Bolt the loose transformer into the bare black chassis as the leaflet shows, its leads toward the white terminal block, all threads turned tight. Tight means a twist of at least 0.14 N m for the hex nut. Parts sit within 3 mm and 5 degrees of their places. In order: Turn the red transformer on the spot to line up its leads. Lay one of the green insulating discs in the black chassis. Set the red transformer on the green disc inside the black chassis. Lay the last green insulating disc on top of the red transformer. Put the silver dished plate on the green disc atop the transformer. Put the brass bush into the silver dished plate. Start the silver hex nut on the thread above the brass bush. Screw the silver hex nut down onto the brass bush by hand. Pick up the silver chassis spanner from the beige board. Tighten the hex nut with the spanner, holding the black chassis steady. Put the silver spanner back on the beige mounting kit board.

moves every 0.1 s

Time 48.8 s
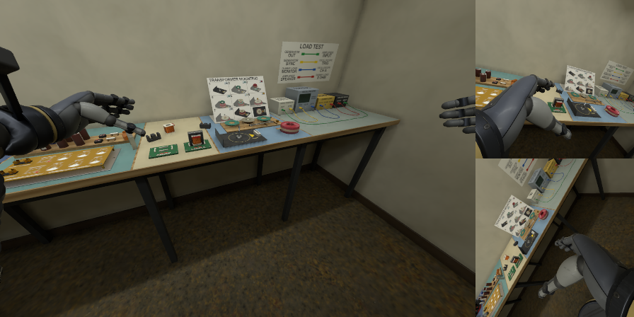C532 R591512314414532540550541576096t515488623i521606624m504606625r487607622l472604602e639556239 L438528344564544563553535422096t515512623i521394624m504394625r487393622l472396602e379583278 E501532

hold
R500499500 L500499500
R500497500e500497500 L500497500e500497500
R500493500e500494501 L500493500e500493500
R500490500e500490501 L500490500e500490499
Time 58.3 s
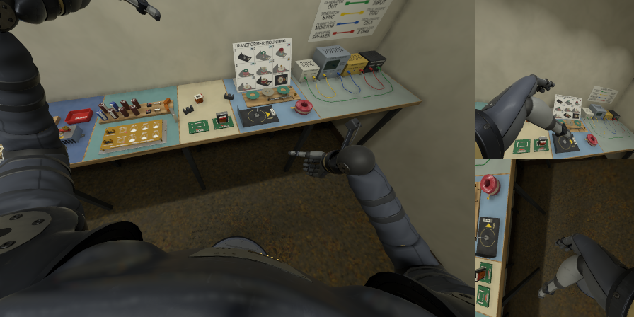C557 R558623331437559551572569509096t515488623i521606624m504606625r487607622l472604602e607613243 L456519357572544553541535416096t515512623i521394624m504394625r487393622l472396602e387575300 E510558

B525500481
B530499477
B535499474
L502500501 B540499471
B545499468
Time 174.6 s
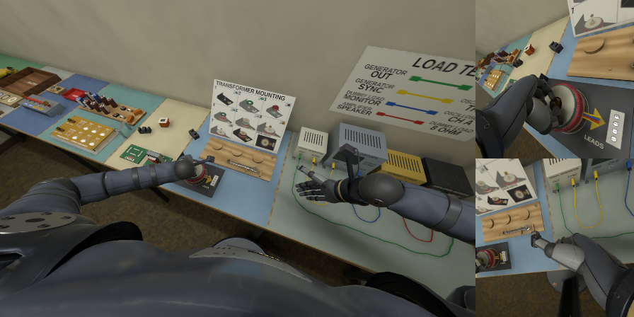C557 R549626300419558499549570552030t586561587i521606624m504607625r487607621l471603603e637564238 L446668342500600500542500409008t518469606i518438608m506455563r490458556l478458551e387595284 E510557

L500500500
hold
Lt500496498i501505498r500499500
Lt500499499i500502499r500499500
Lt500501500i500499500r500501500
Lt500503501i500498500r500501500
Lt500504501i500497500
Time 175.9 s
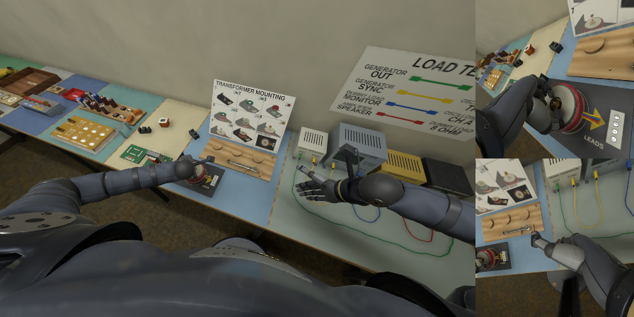C557 R549626300419558499549570552030t586561587i521606624m504607625r487607621l471603603e637564237 L446668342500600500542500409016t518475606i518433607m506455563r490458557l478459551e387595284 E510557

L503486501500501500500m500501508r500503505l501502506
L510477502500503500500m500501507r500501506l500501504
L527483506500509500500m500500505l500500502e509500514
L543494511500514500500r500499503l500500502
L550501514500516500500r500500502
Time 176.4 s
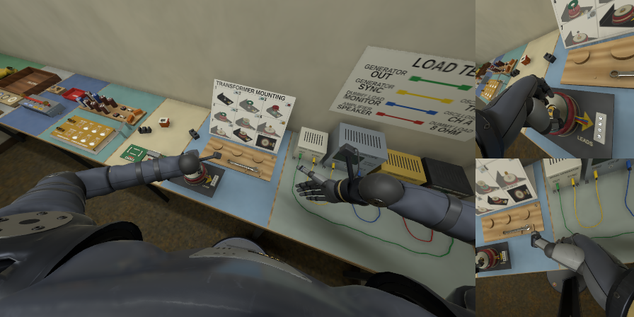C557 R549626300419558499549570552030t586561587i521606624m504607625r487607621l471603603e637564238 L457661345500600500530500405015t517474607i517432608m506457573r490460564l478460557e392596290 E510558

L552503514500516500500r500500502
L552503512500516500500l501500502
L551502512500517500500e532507521
L550502513500517499500e532504521
L551503513500516499500e533504519
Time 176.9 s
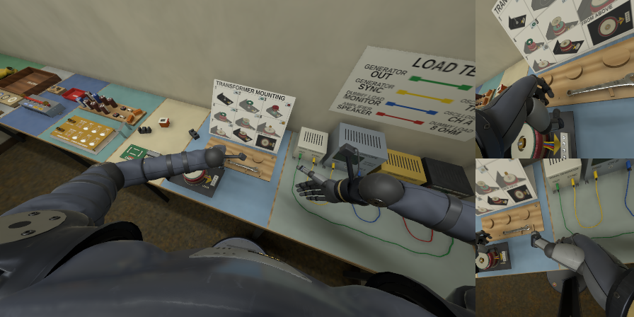C557 R549626300419558499549570552030t586561587i521606624m504607625r487607621l471603603e637564238 L485663352500600500499500400015t517474607i517432608m506457574r490460566l479460559e409602301 E510557

L551504512500516500500e535503517
L551503513501517500500e536501517
L551503513500517499500e537499516
L550502513500516499500e538498515
L550502513500516500500e540496513
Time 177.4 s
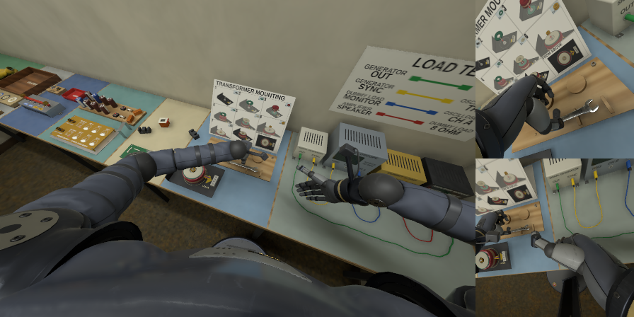C557 R549626300419558499549570552030t586561587i521606624m504607625r487607621l471603603e637564238 L513665359500600499469499405015t517474607i517432608m506457574r490460566l479460559e429602310 E510557

L551503512500516500500e542494512
L551503512501516499500e544492510
L550504513501516499500
L548509513500516499500
L543516511500514500500
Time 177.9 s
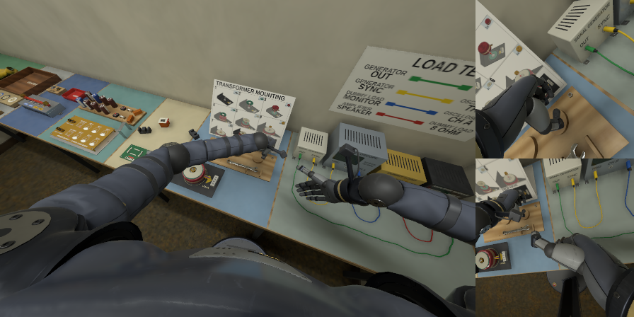C557 R549626300419558499549570552030t586561587i521606624m504607625r487607621l471603603e637564238 L540668366500600500441499419015t517474607i517432608m506457574r490460566l479460559e455598314 E510557

L528521507500509500500
L512521503501504499500
L502514500
L499505500
hold
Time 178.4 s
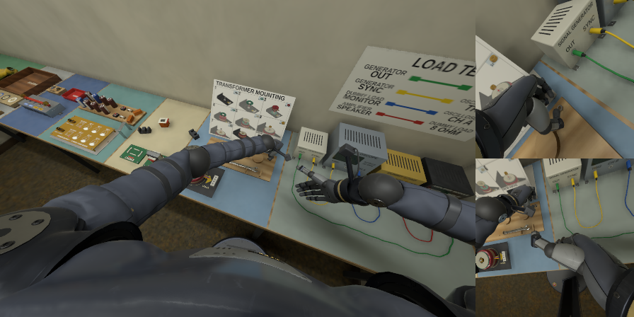C557 R549626300419558499549570552030t586561587i521606624m504607625r487607621l471603603e637564238 L548676368500600500435500424015t517474607i517432608m506457574r490460566l479460559e468598311 E510557

hold
L499507498500501500500
L497514498499502500500
L497515498
L498511499
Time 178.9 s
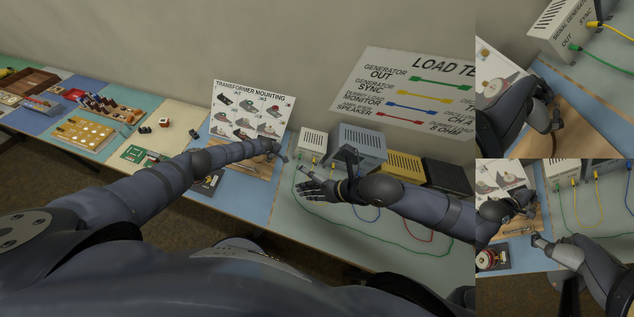C557 R549626300419558499549570552030t586561587i521606624m504607625r487607621l471603603e637564238 L547680368500600499433500426015t517474607i517432608m506457574r490460566l479460559e470599309 E510558

L499506500
hold
hold
hold
Lt501495500i501505500
hold
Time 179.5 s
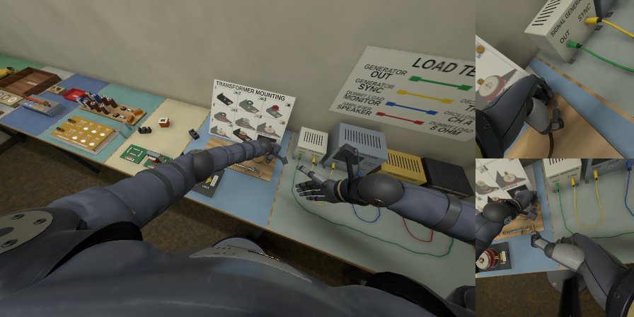C557 R549626300419558499549570552030t586561587i521606624m504607625r487607621l471603603e637564238 L547682368500600499433500425014t517473607i517432608m506457574r490460566l479460559e471599309 E510557

Li501505500
Li500505500
Lt500499500i500505500
Lt500499500i501505500
Lt500497500i501505500
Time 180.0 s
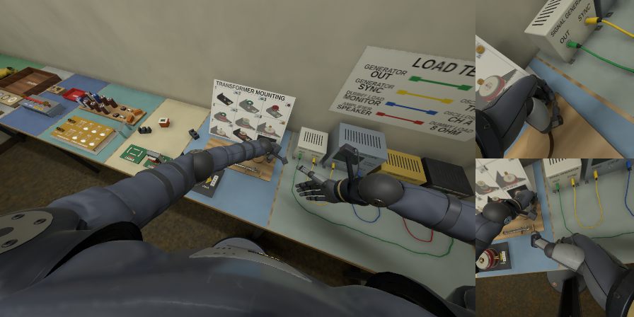C557 R549626300419558499549570552030t586561587i521606624m504607625r487607621l471603603e637564238 L547682368500600499433500425005t518469607i518440608m506457574r490460566l479460559e471599309 E510557

Lt500496500i501505500
Lt500498500i500503500
Lt500499498i500502498r500500499
Lt500497497i500504496m500500498r500500497l500500498
Lt501495497i501506496m500500497
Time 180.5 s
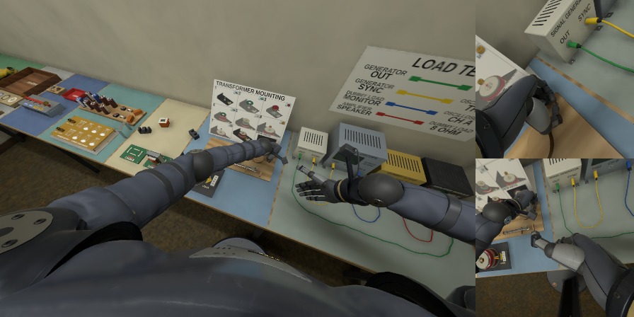C557 R549626300419558499549570552030t586561587i521606624m504607625r487607621l471603603e637564238 L547682368500600499433500425002t518467606i518443608m506457573r490460565l479460559e471599309 E510557

Lm500500497r500500497l501500497
Lt500494498i501507497m500500497r500500497
L500492500m500500497l501499498
L500478500m500500497r500500497l500500498
L495464499500498500500e471491517
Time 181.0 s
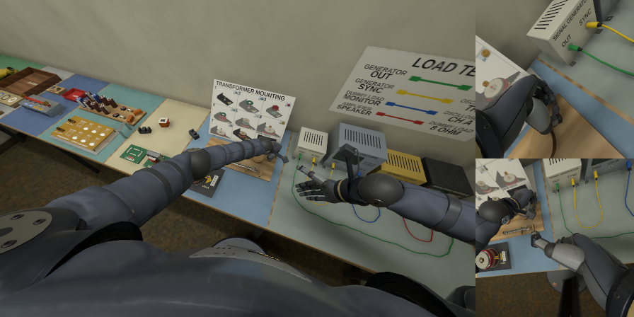C557 R549626300419558499549570552030t586561587i521606624m504607625r487607621l471603603e637564238 L547678368500600499433500425002t518467607i518443608m506456568r490460561l479460555e467599311 E510557

L487455497500496500500t500494497m500500497r500500497l500500498
L474461494500492500500
L460474490499488500500m500500497r500499497l500499498
L451488487499484500500
L448496486499483501500m500499498l500499498
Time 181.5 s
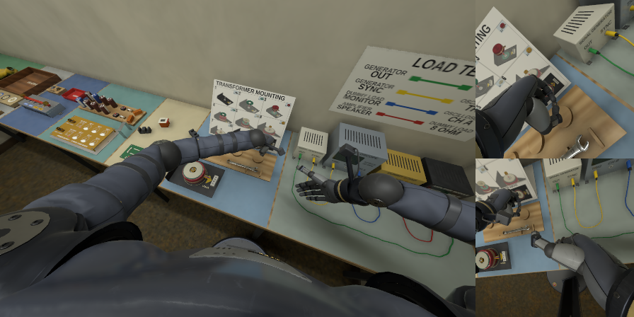C557 R549626300419558499549570552030t586561587i521606624m504607625r487607621l471603603e637564237 L531661364501600500448500415002t518467607i518443608m507456565r490459557l478459552e443598315 E510557

L447500486499482501500e455507490
L446501487500482500500m500499498r500499499l500499499e457505488
L446502487500483500500e458504485
L446502486499483501500e461503483
L447501486499482501500r499498499e463502482
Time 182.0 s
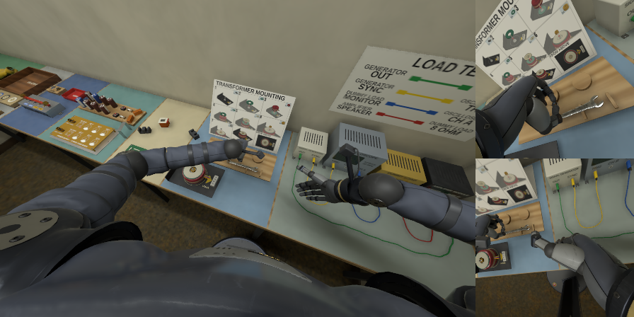C557 R549626300419558499549570552030t586561587i521606624m504607625r487607621l471603603e637564237 L502661356500600500478500402002t518467607i518443608m507455562r490458556l478458551e420600308 E510557

L447501487500482501500e464500482
L447501487500483500500e465497481
L447501487499483500500e466495480
L448501487499483501500e468493480
L448500487500483501500e469492480
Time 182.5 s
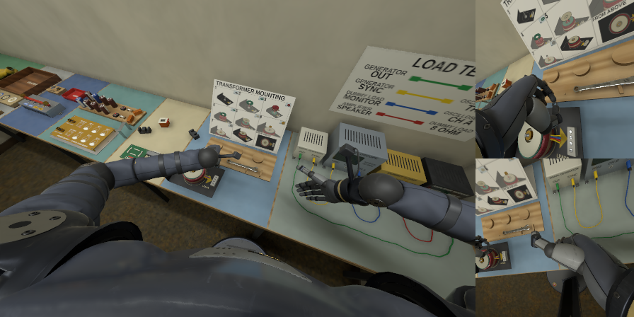C557 R549626300419558499549570552030t586561587i521606624m504607625r487607621l471603603e637564238 L474661349500600500511500401002t518467607i518443608m507455562r490457556l478458551e401599297 E510558

L448500486500483501500e470489480
L448500487500483500500e471487480
L454500489500485500500e476487482
L465500491500488501500e482490487
L478500494499492501500
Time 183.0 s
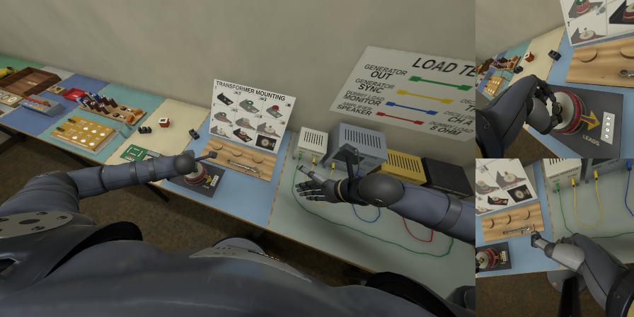C557 R549626300419558499549570552030t586561587i521606624m504607625r487607621l471603603e637564238 L448661343500600500539500408002t518467607i518443608m507455562r490457556l478458551e387592287 E510557

hold
L499500500
hold
hold
L499506500
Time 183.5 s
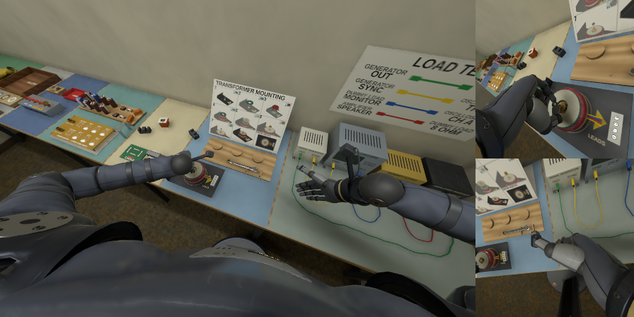C557 R549626300419558499549570552030t586561587i521606624m504607625r487607621l471603603e637564237 L446660342500600499541500409002t518467607i518443608m507455562r490457556l478458551e385591286 E510557

L499511501
L500511501
L500509501
L500505500
hold
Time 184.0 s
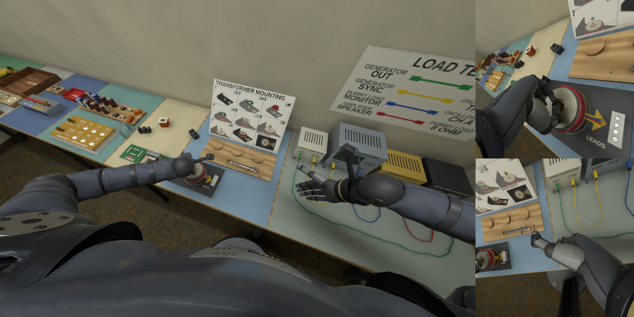C557 R549626300419558499549570552030t586561587i521606624m504607625r487607621l471603603e637564237 L446665343499600499541500409002t518467607i518443608m507455562r490457556l478458551e386593286 E510557

L500500500
hold
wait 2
L500501500
hold
L500501499
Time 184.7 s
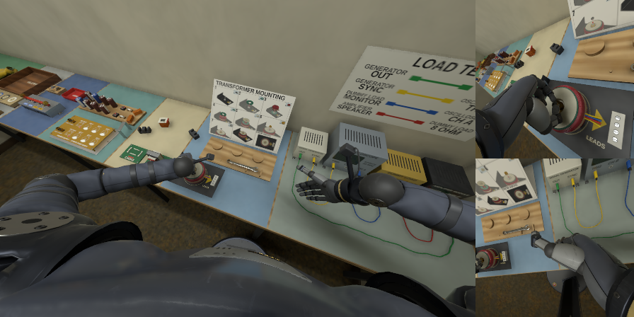C557 R549626300419558499549570552030t586561587i521606624m504607625r487607621l471603603e637564238 L446666343499600499541500409002t518467607i518443608m507455562r490457556l478458551e387593286 E510557

hold
hold
L500500500
hold
L500500500500503500500i502508495
L500500500500521500500t500493496
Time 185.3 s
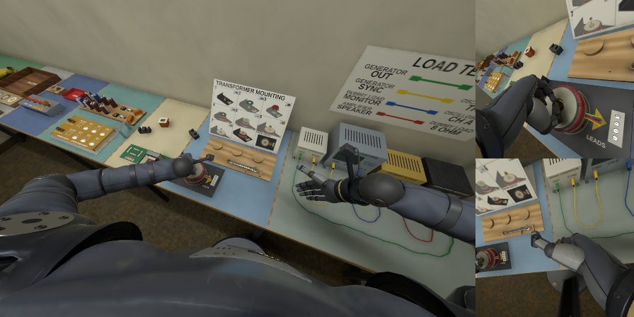C557 R549626300419558499549570552030t586561587i521606624m504607625r487607621l471603603e637564238 L446666343499600499536500407002t517466607i519443608m507455562r490457556l478458551e386593286 E510558

L500500501500540500500i502509495
L500500501500549499500
L500500500500550499500e482466498
L500500500500545499500
L500501500499540500500
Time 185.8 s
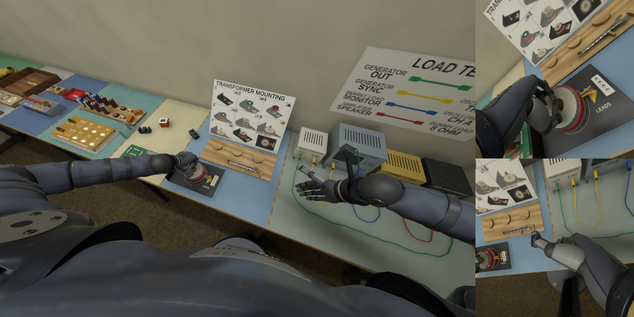C557 R549626300419558499549570552030t586561587i521606624m504607625r487607621l471603603e637564237 L446666343500600499454499411002t518466606i519443608m507455562r490457556l478458551e377578284 E510557

L501501500500535500500
L500500500500526499500
L500500500500518499500
L500500500500515500500
L500500500500515500500
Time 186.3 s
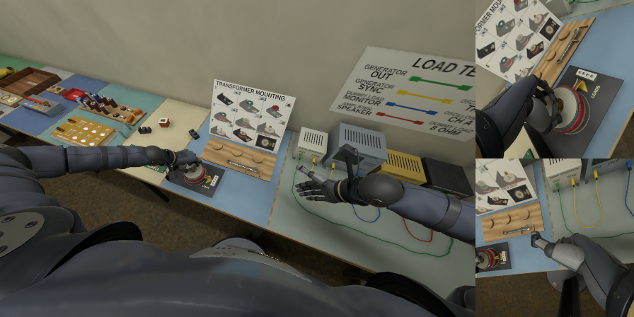C557 R549626300419558499549570552030t586561587i521606624m504607625r487607621l471603603e637564238 L447666343500600499421499438002t517466606i519443608m507455562r490457556l478458551e377569290 E510557

L500501500500515500500
L499501500500515501500
L499501501500516501500e502504502
L500501501500520500500
L500500500500524499500e501520493
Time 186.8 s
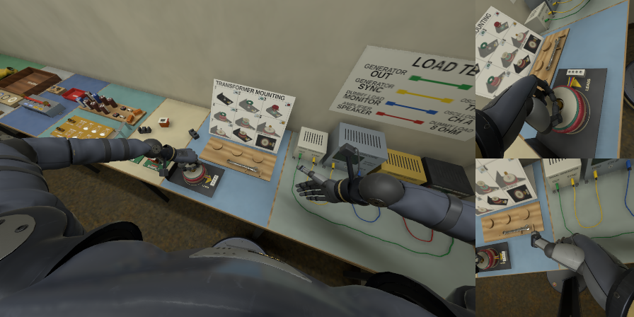C557 R549626300419558499549570552030t586561587i521606624m504607625r487607621l471603603e637564238 L446666343499600499406499467002t518466606i519443608m507455562r490457556l478458551e379567295 E510558

L500500500500526499500
L500501500499529499500
L500501500499539500500
L500501500500548500500
L500501500500551500500e529511527
